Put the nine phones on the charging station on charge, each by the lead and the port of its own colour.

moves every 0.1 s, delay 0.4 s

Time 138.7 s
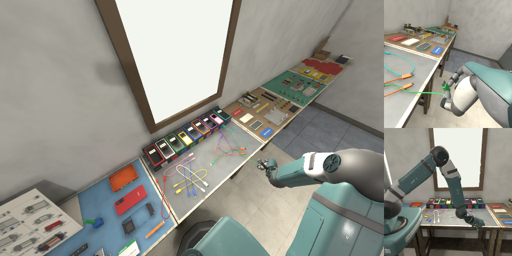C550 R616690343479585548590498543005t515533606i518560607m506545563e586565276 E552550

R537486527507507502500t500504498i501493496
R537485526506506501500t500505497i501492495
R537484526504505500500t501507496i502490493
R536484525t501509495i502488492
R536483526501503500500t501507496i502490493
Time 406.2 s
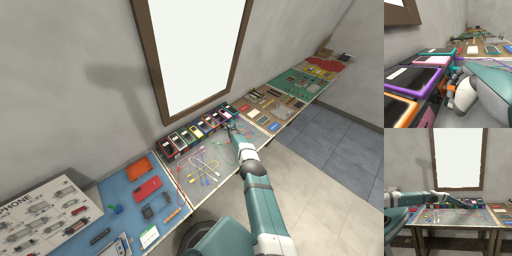C550 R571703429454566560580500560000t510538602i518560609m507546563e562629301 E552550

R497497501501499498500t508516492i504477485
Rt503506498i501491496
R497497502501499499500t500499500i500501500
R497497502t500497501i500502500
Rt500495501i500503500
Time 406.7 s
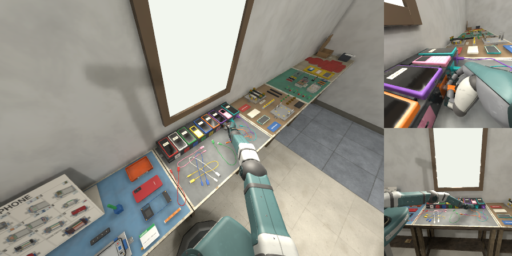C550 R572703429455565560580500560000t510538602i518560609m507545563e563629301 E552550

Rt502486503i499510499m500499505
R499497502t505484503i499511498m500498507
Rt507490503i499511499m500498507
R500499501t505498501i499507499m500500506
Ri500504500m500500505
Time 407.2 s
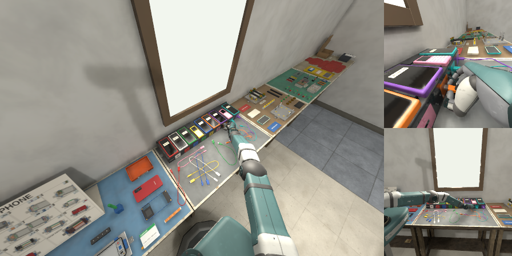C550 R572703429455565561580499560005t510534603i518563609m507545563e563629302 E552550

R500499500500500500500t501503500i500500499
R500500500t502513496i502486496m500500499
Rt503522492i504477491m500500497
Rt503524489i504476489
R499500500t499490504i498508505m499500502
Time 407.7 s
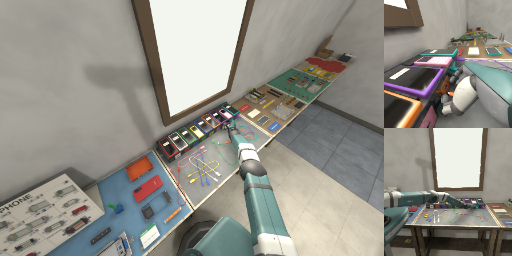C550 R572702430455565561579498561022t516523606i517575606m507543573e563629302 E552550

Ri498514508
R499499500i496516508m500500503
Ri497510504
Rt500497500i496507502
hold
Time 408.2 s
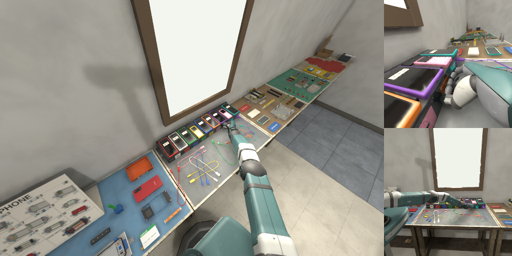C550 R572702430455565561579498561000t518536603i521560603m506543572e563629302 E552550

R501500498
R504500495
R506501494i499498500
R506501494500501500500i500496499
R504500497
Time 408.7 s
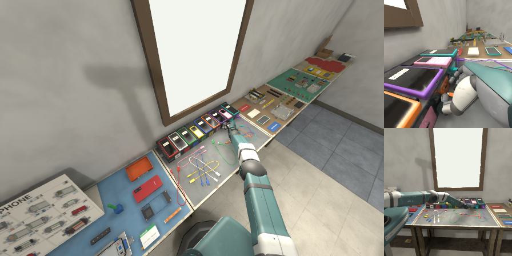C550 R572702430455565561580498561020t517524606i516573608m506543574e563628302 E552550

Ri500498499
Ri500499500
hold
Rt501504500i501495500
hold
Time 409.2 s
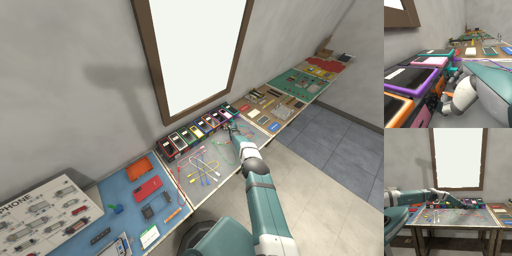C550 R574702427456565561580498560018t517524606i517570608m506543574e564625302 E552550

Rt501504500i501495500
Ri500495500
Rt500502500i500495500
Rt500502500i501495500
Rt500503500i501495500
Rt500504500i501495500
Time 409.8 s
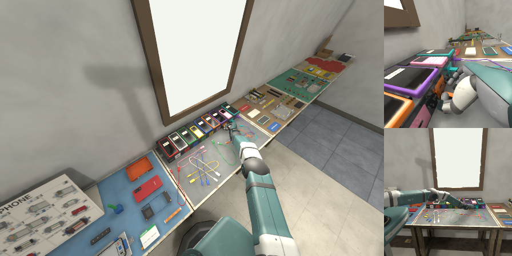C550 R574702427456565561580498560011t518528606i518564608m506543574e564625302 E552550

Rt500504500i500495500
Rt500504500i500495500
Rt500503500i500495500
Rt500503500i501496500
Rt500503500
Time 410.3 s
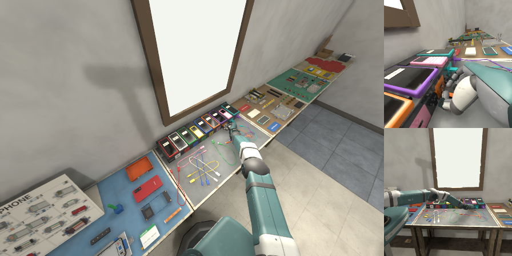C550 R574702427456565561580498560003t518532606i519557608m506543574e564625302 E552550

Rt500500499i500498499
Rt500503498i500496498m500500498
Rt501507496i501493495m500500497
Rt501508496i502492495m500500497
Rt501506497i501495497m500500497
Rt500501500i500499500m500500497
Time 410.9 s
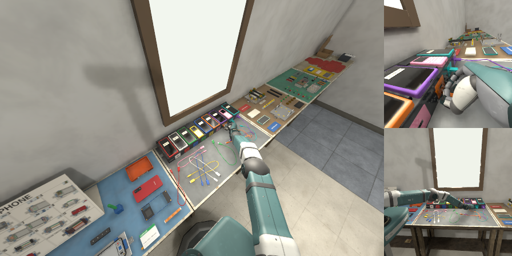C550 R574702427456565561580498560000t518537606i519551607m507543574e564625302 E552550

Rt500500501i500501500
Rt500497501i499505501m499500500
Rt499492502i498513501m500500502
Rt500489500i498517501m500499504
hold
Rm500500502
Rt500498500m500501502
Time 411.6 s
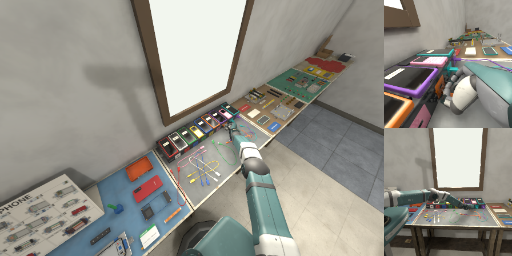C550 R574702427456565561580498560000t518537606i519552607m506543569e564625302 E552550

hold
R501500499
R503499496
R506499493
R507499491500501500500
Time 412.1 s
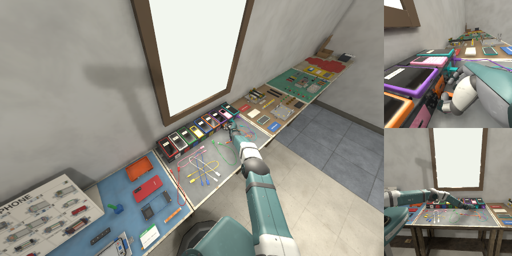C550 R574702427456565561580498560014t518526606i517568608m507543574e564625302 E552550

R507499491
R507498491500501500500
R506499490
R506499490500501500500
R506499491t499494500i499506499
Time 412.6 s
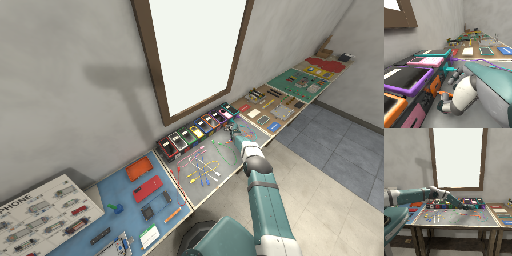C550 R577702424457565562581498559015t518526606i517568608m507543574e566619302 E552550

R505498494500501500500t498485506i498516508
R504497497t497483512i498517511
R502497499i499511509
R500497500t498494506i500504504
R500497500i500501501
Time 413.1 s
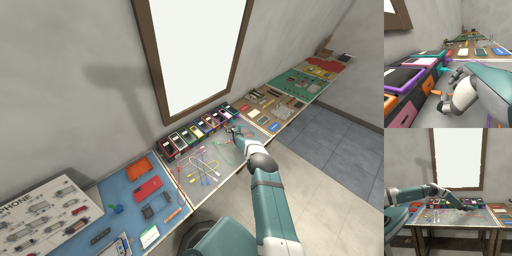C550 R580701420458565563582498557024t517520608i516574610m507543574e567614302 E552550

R500497500
R500497500t501499500
R500497499
R500497499
R501495499
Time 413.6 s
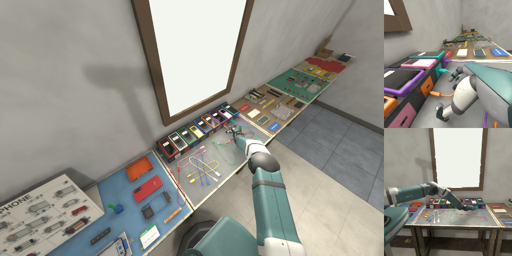C550 R580700419458565563582498557042t514508618i515586619m507543574e567612302 E552550

R503486496
R505475493500501500500
R508465490
R508463489500501500500
R505474492
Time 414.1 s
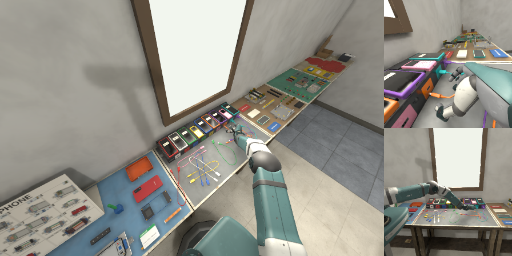C550 R581695418458565563582498557043t515507618i515586619m507543574e568608301 E552550

hold
R500500500
hold
R500500501500500500500t500503497i500495493
R499503503t501512488i501488488
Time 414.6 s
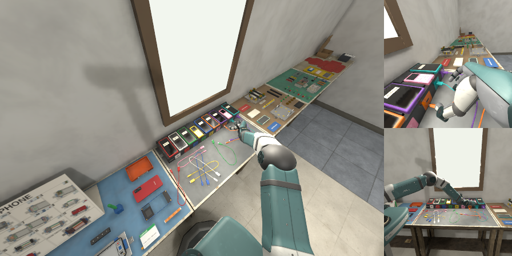C550 R584683415460565564583497555043t515507618i515586619m507543574e569594299 E552550

R497507507t501512489i501489490
R496509509500499500500t501510492i501490495
R496509509t501507497i501490499
R496509508t502510499i502488500
R497509508i501488500
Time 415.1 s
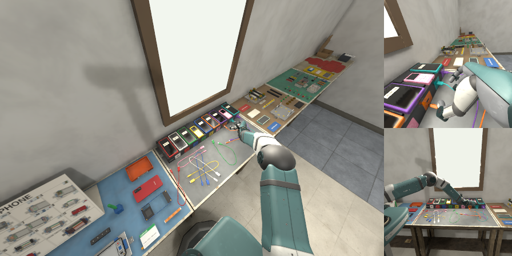C550 R583685416459566564583498556027t516517609i516575609m507543574e568597299 E552550

R497509509500499500500t501506500i501495500
R497508509t500506500i500496500
R496509508t500506500
R497509508t500500499i501496498
R497508507500500500500t501506496i503488494m500500498
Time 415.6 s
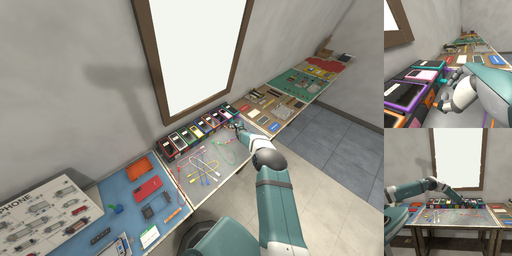C550 R581690421458566563582498557008t518529606i518560608m507543574e568605301 E552550

R497509506t500502500i500499500m499500500
R497509506500500500500i499503502m500500501
R497509505
R498509504500499500500t500500501
R498509504
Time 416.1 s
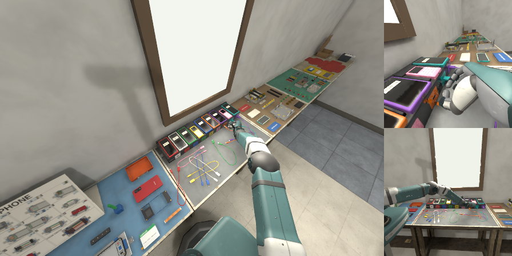C550 R579694425457566562582498558000t518536605i521552605m506544573e567613302 E552550

R497509504
R497510504
hold
hold
hold
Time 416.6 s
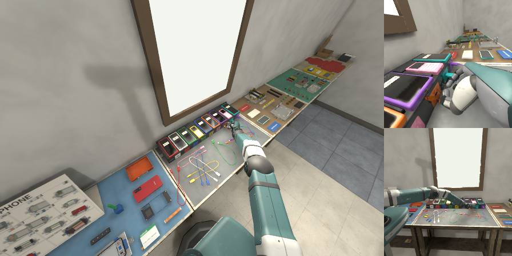C550 R578699427457566562581498558000t518536607i519558608m507544575e566622302 E552550

hold
hold
R501504500
R501507500
R501508499
R499504498
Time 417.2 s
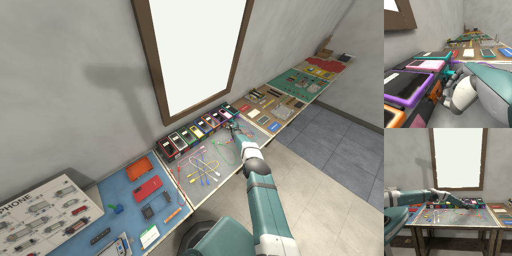C550 R577701428457566562581498559000t518536607i519558608m507544575e566625302 E552550

R497502497
R496502497t499500500
R496501497500499500500
R495499496
R495500496
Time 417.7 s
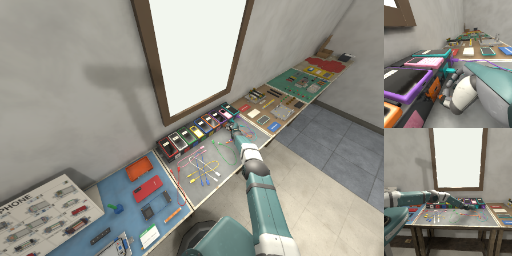C550 R577704427457566562581498559000t518536607i519558608m507544575e566627302 E552550

R496501496
R496502497500499500500
R496502497
R496502497
R496502497
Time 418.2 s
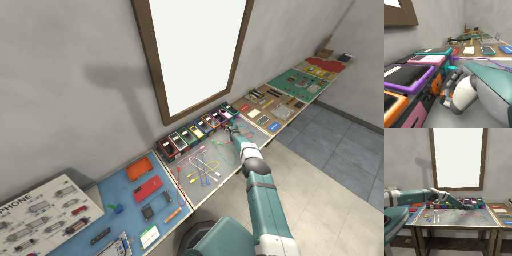C550 R575704425456566561580498559000t518536607i519558608m507544575e565623302 E552550

R497504497
R498504498
hold
R499503499
Ri499500500
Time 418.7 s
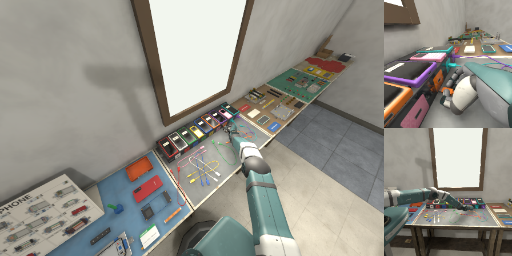C550 R573705424456565561580498560000t518536606i519558608m507544575e564622302 E552550

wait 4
Rt500498500i499502501
R500503500t500497500i499504501
R501503500i499505501
R502503500
Ri499504502
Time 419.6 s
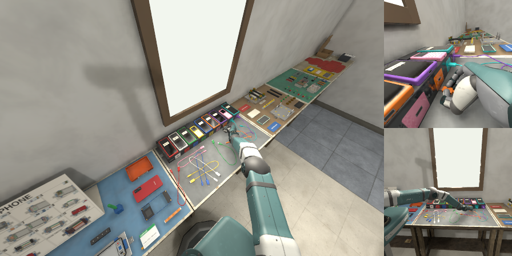C550 R573705424455565561580498560000t518536607i518558607m507544575e564622302 E552550

R501503501499500500500
R501503501t500497500i498506502
R502503501498501501500i498507502
R502504500498501502500
R501502501499501502500i500501500
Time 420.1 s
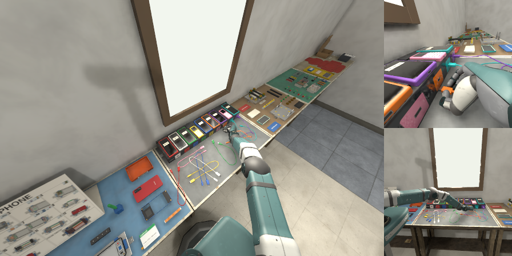C550 R573705424456566561580498560004t518533606i518561607m507544575e564623302 E552550

R501500500i500497499
R501501500500501501500
R501502500499501502500i500497499
R501502500
hold
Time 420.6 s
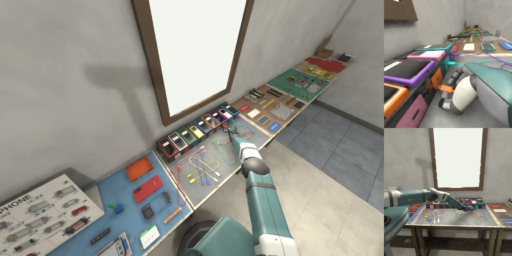C550 R574706425455566560581501559010t518530606i517565608m507544575e564625302 E552550

hold
Rm499500500
hold
hold
Rm500501500
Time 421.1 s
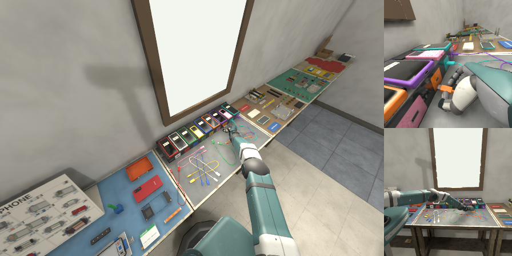C550 R574707425455566560581503558009t518530607i518564608m507543574e565625302 E552550

hold
hold
hold
R500502500501499499500
R501502501503499497500m500500501
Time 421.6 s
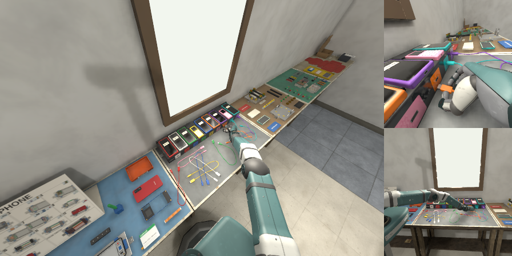C550 R574707425455566560581503558008t517530606i518563608m506544574e565625302 E552550

hold
Ri500501501
R499501500500500500500
hold
Rm500501501
Rt499505500i500495500
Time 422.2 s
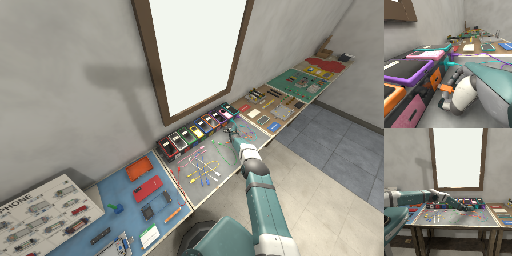C550 R575707425456566561581499559008t518530607i518563608m506543574e565626302 E552550

R500503500
R500505500i501494500
R499507500t500499499i500498499
Rt500502498i501496498m500500499
R499507500t500505498i501495497m500500497
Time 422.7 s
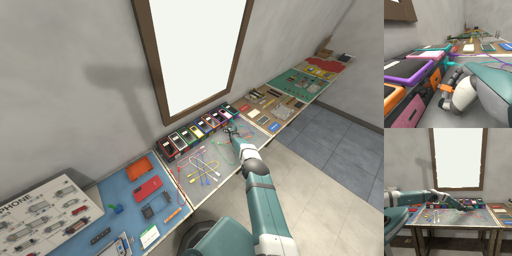C550 R575707425456566561581499559006t518532607i518562608m506544574e565626302 E552550

R498508500t500506498i501494497m500500497
Rm500500497
Rm500500497
hold
hold
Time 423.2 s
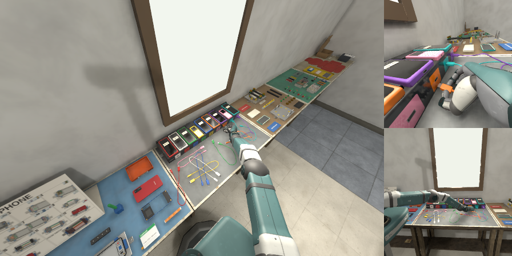C550 R575707425456566562581498559004t519532606i519559608m506544572e565627302 E552550

Rt500511495i502490495m501500497
R497508499t501517491i503485491
Rt501520489i503482489
R497509499m500500497
Rm500500497
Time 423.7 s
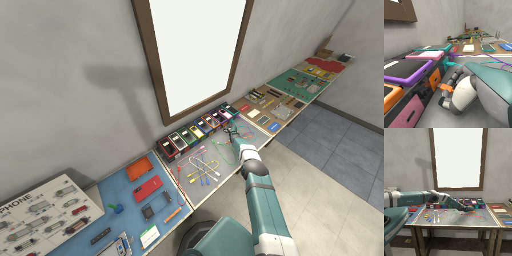C550 R575707426456566562580498559004t519533606i519559608m506545570e565628302 E552550

hold
Rm501500497
R500502499500500500500t502522487i504480486
R500502497499500501500
R502500494498500500500i504479486m500500498
R505497491495499498500m500499498
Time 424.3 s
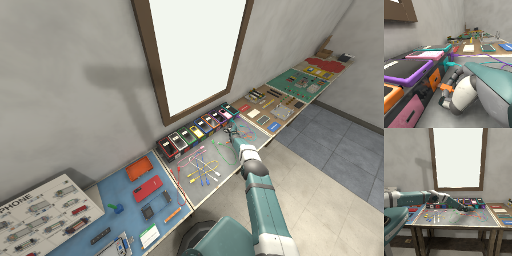C550 R575707426456566562580498559005t519533606i519559608m506546567e565628302 E552550

R507493492492498496500
R506489495490495493500t501521488i504480487
R504490496491495493500t501517490i504484489m500500498
Rt500513493i502487492m500501498
Rt500510495i502489494
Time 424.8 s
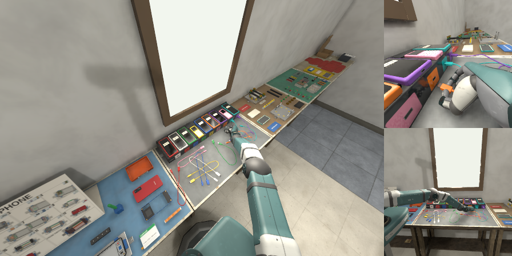C550 R577707422457570558580499560004t519533606i518559608m507546563e566621302 E552550

hold
R500500500500500500500m500499501
hold
R498498504502500501500
R495496511505502503500
